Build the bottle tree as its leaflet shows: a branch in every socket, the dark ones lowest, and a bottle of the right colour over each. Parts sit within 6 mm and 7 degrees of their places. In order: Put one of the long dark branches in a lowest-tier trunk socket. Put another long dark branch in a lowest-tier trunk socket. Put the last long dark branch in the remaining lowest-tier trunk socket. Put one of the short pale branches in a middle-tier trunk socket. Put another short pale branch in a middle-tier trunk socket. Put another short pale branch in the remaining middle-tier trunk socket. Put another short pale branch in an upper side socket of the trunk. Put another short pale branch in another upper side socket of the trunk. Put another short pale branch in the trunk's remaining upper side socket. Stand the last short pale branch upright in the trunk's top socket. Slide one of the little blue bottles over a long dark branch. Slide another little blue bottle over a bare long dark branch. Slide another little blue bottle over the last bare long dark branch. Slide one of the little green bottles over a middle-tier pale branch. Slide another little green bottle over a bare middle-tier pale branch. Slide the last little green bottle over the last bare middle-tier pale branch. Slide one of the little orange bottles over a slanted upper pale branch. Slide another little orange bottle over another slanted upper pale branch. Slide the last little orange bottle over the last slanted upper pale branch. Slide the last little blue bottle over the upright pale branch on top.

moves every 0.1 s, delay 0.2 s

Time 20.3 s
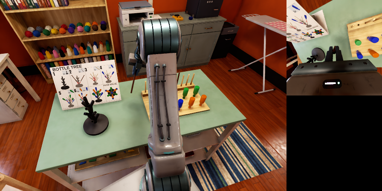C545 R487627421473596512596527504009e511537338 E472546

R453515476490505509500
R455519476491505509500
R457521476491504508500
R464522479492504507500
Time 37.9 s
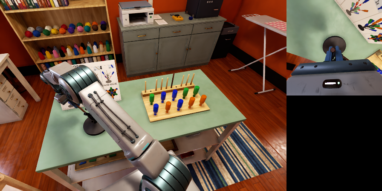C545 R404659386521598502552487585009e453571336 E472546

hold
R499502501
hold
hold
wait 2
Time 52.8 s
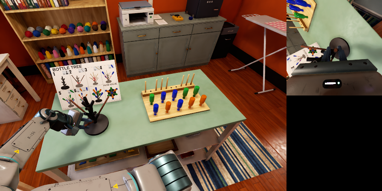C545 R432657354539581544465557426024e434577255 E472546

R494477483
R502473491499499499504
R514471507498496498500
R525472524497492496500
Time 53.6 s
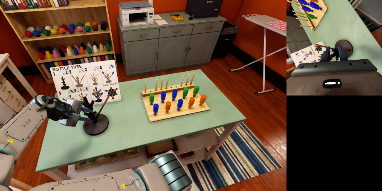C545 R439637356538581545477555420028e443561255 E472546

R533501545494483493500
R532507545494483493500
R531511545493484493500
R531514545493484493500
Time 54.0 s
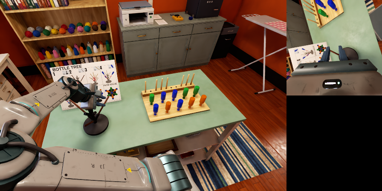C545 R454633373535582545503547412028e448550272 E472546

R530515546493483493500
R530515545494483493500
R531515545494484493500
R531515545493484493500
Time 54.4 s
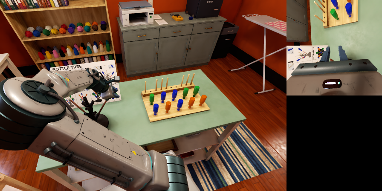C545 R468638392532584544529536411028e452546294 E472546

R531514545493483493500
R531513545493483493500
R531513544493484494500
R532513545493483494500
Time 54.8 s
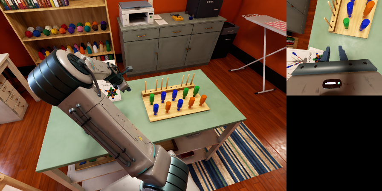C545 R481644411530585544554523419028e460547316 E472546

R532513545493483494500
R530512541494485494500
R526511536496488495500
R520509528497491497500
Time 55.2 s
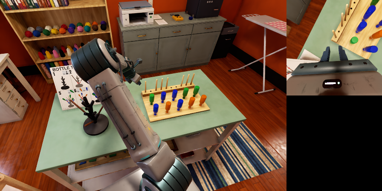C545 R495649430528586542574509433028e472550336 E472546

R514508520498495498500
R508507512
hold
hold
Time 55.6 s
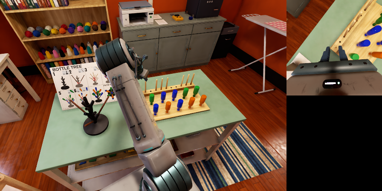C545 R504652442527587541582501443028e481555347 E472546

R500501501500500500500
hold
R500505501
R502512500500499499500
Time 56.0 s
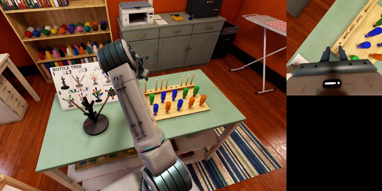C545 R505653443527587541583501444028e482556349 E472546

R503520501
R503526505
R503526507
R502522506
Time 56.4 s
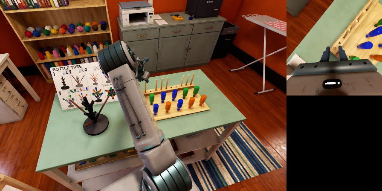C545 R506658443527587542583500445028e481558350 E472546

R501516504
R501510503
R501507503500500500472
hold
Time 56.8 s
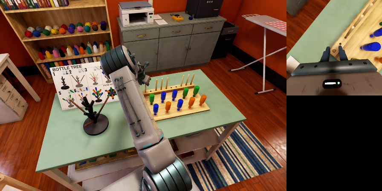C545 R507666445527587541583500445028e481564354 E472546

hold
hold
R500502502
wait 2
R499493501
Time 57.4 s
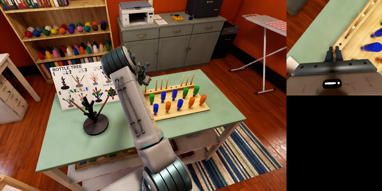C545 R507667445527587542583501445009e481565355 E472546

R499482501
R500470501
R498465501
R488465498497499500500
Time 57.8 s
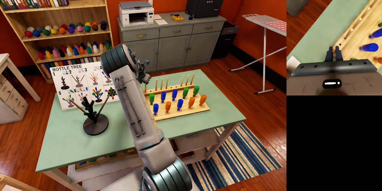C545 R507661445527587542583500445009e481562353 E472546

R477468494495497501500
R467470491492494501500
R461472489490493501500
R458474488488492501500
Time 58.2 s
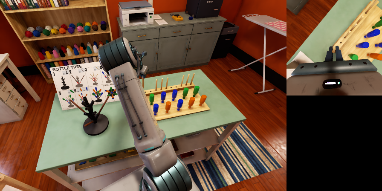C545 R501646443525589538585499447009e483554348 E472546

R456477487488492502500
R455482486488492502500
R453487484488492501500
R451493483488492501500
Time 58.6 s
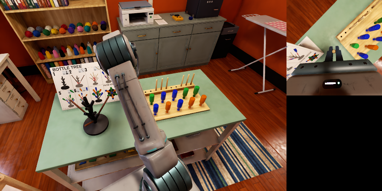C545 R483635436519595526591493459009e482550344 E472546

R451498482488492502500
R452502481488492502500
R451503481489492502500
R450504480489492501500
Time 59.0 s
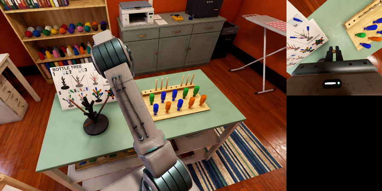C545 R463631428515598511595489472009e479553344 E472546

R452505480488492501500
R452506479488492502500
R453506480488493502500
R458506482490494501500
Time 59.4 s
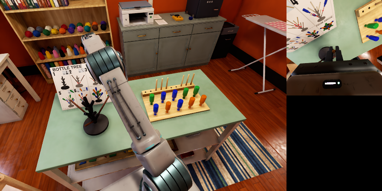C545 R442632418513599496598487486009e472560346 E472546

R465507485492495501500
R474507489495496501500
R484506493
R492505498
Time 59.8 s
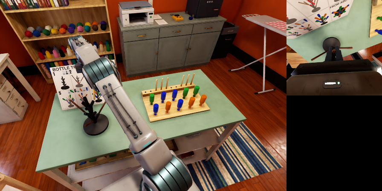C545 R426634410512598484599487496009e466571349 E472546

R496502502
hold
R498501503499500500500
hold
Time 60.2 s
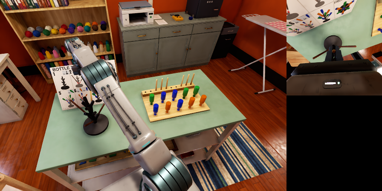C545 R423635408512598483599487497009e464573349 E472546

hold
R496503499500500500507
R493505495
R494505495
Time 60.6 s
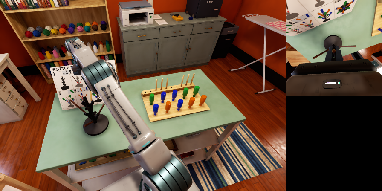C545 R423636408512598483599487497009e464574349 E472546

R497505497
R499506498
R499506499
R499504500
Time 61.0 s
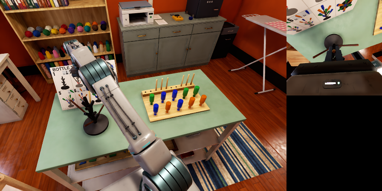C545 R422637405512598483599487497009e463571347 E472546

hold
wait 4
R498502503
R497502503
hold
